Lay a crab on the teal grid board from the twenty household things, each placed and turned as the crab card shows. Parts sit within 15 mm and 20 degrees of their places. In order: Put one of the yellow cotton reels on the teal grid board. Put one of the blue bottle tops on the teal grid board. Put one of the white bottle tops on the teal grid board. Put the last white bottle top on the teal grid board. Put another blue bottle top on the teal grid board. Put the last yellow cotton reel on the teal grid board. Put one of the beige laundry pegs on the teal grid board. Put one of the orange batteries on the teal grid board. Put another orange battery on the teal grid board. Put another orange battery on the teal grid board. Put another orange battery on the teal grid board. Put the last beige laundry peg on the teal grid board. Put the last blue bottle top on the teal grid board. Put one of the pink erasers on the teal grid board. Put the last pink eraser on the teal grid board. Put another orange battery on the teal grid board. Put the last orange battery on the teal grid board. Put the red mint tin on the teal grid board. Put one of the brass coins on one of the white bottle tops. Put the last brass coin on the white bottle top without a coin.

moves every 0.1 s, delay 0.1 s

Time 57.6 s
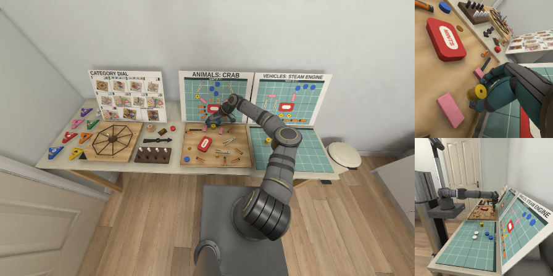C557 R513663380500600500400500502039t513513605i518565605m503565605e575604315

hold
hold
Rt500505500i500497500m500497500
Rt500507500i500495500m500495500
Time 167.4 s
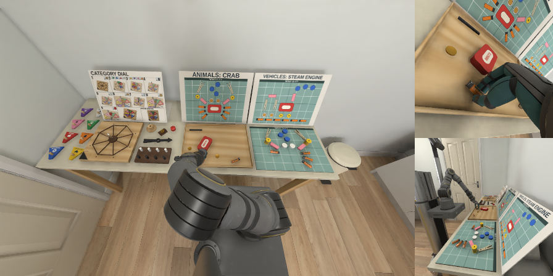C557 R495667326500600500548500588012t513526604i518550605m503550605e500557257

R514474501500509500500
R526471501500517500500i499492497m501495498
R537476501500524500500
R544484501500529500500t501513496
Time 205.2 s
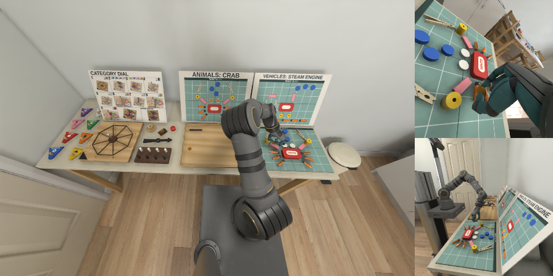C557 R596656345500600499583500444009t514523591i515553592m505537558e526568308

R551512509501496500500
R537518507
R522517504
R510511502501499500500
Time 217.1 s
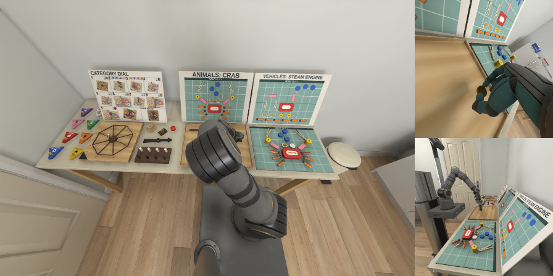C557 R543656346500600500595500533009t514524590i515554592m506537558e507556278

R565499502500519500500
R565500502500520500500
R566500501500520499500t500501500i501496499m500500499
R565500501500520499500
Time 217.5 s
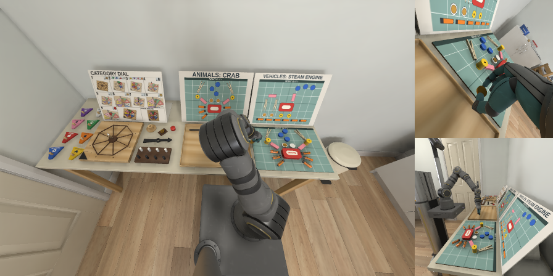C557 R566656346499600500600501509009t514524590i515554592m506537558e513558289

R565499501500520499500
R565500501500520500500
R565500501500519500500
R565500501501519500500
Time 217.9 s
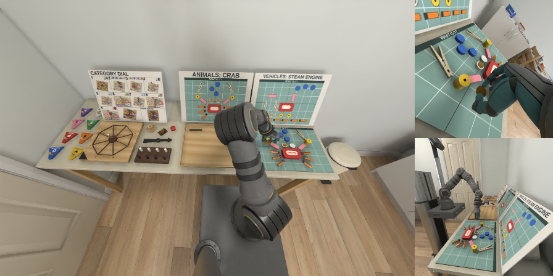C557 R589656347500600499599500484009t514523591i515553592m506537557e522562301

R565500501501519500500
R564504501501519499500
R560509501500518499500
R546515501500514499500
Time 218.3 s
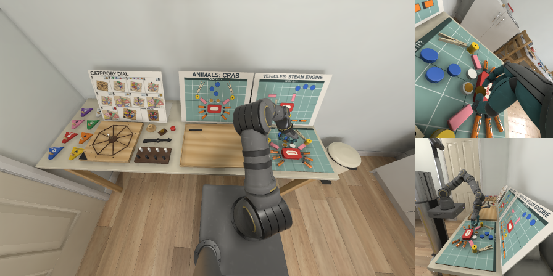C557 R612656347500600500592500461009t514523591i515553592m506537557e536569311

R531518501500509500500
R515514500501504500500
hold
hold
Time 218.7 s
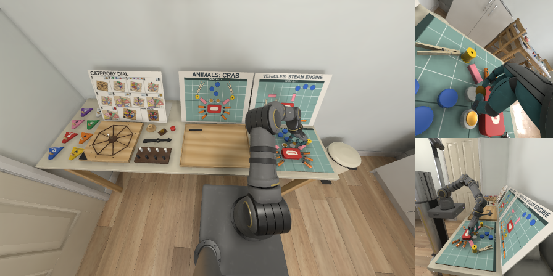C557 R625662347500600499586500449009t514523591i515553592m506537557e546578316

hold
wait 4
R499500500
hold
hold
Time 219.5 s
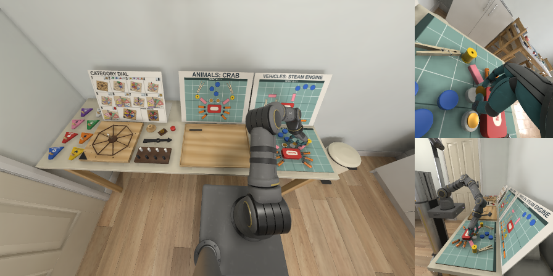C557 R625662347500600500586500449009t514523591i515553592m506537557e546578316

hold
R500506500
R500513500
R500515500
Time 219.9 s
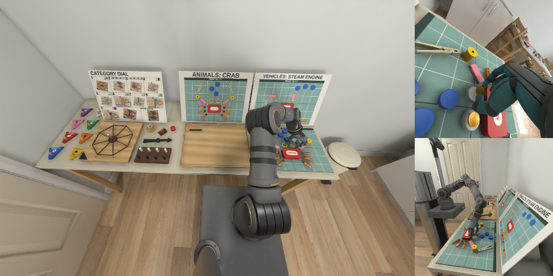C557 R625663347500600500586500449009t514523591i515553592m506537557e546578317

R501511501
hold
R500502500
hold
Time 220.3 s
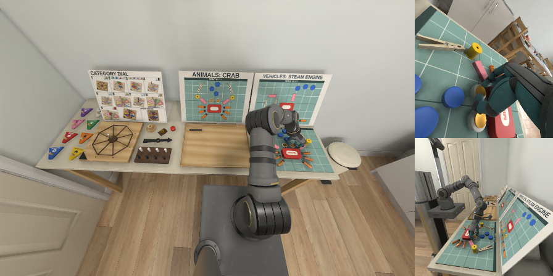C557 R625667347500600500586500449009t514523591i515553592m506537557e547581318

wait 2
Ri500498499
Rt500501500i500499500
Rt500499500i500501500
Rt500498500i500502500
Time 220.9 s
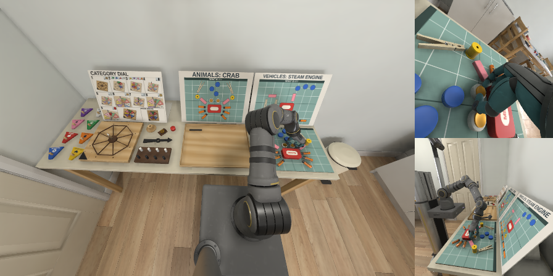C557 R625667347500600500586500449009t514523591i515553592m506537557e547581318

Rt500497500i500503500
R501500500t499495500i499507500m500500502
Ri499507500m500500503
Rm500500504
Rm500500503
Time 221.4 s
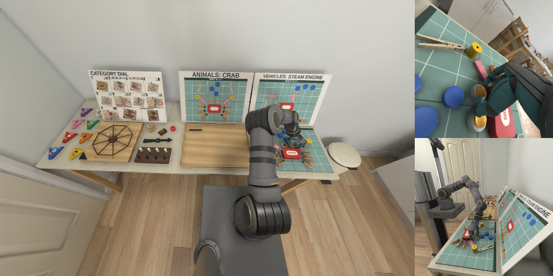C557 R625667347500600500586500449017t514518591i514559592m506537559e547581318

Rm500500502
hold
Rm500500501
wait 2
R500491500
R500481500
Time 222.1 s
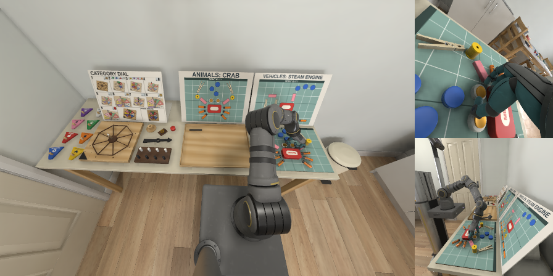C557 R625667347500600500586500449019t513517591i514561592m506537562e547581318

R500468500
R498458500
R492449500
R485445501
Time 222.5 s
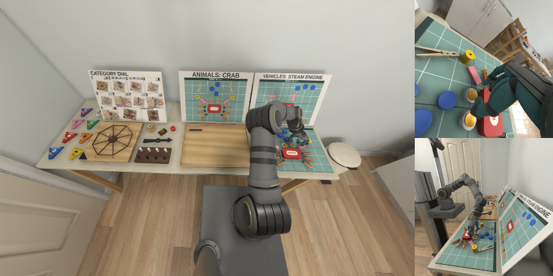C557 R625658347500600500586500449019t513517591i514561592m505537562e545576315

R473448501
R462456502
R450471502
R443485502
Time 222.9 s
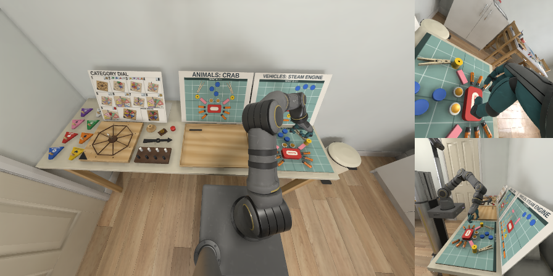C557 R617639348500600501586500449019t513517591i514561592m506537562e539565308

R439495502
R437500503
R438501503
R441501503
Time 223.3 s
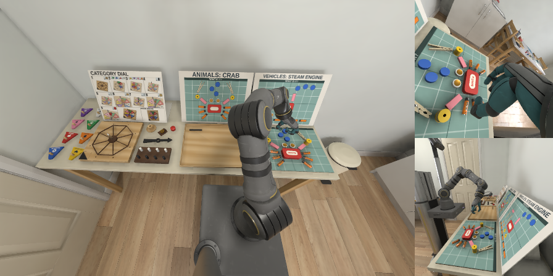C557 R596635349500600501586500449019t513517591i514561592m506537562e528560301

R451500502
R463500501
R479500501
hold
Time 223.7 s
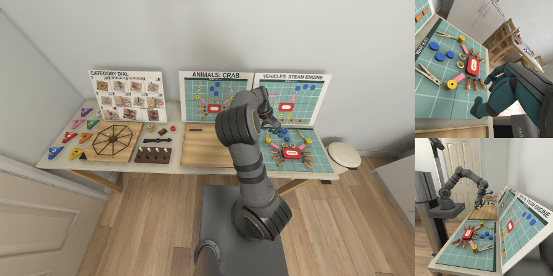C557 R578635349500600500586500449019t513517591i514561592m506537562e520558296

hold
R500500500
hold
hold
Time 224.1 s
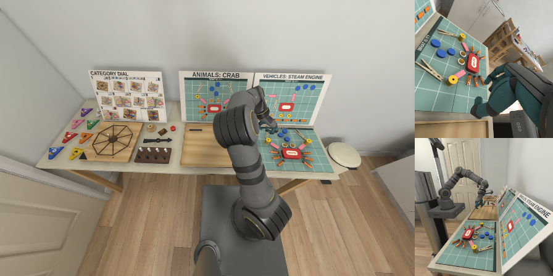C557 R575636349500600500586500449019t513517591i514561592m506537562e519558295

R501500500
hold
hold
hold
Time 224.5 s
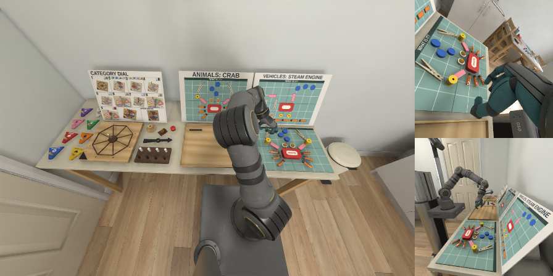C557 R575636349500600500586500449019t513517591i514561592m505537562e519558295

hold
hold
hold
hold
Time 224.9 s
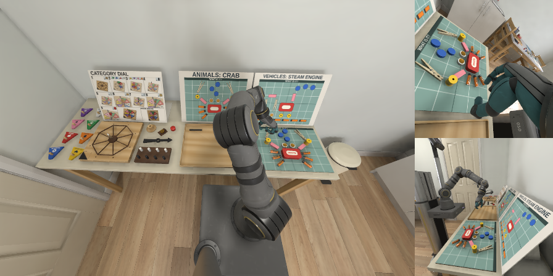C557 R575636349500600500586500449019t513517591i514561592m506537562e519558295

done
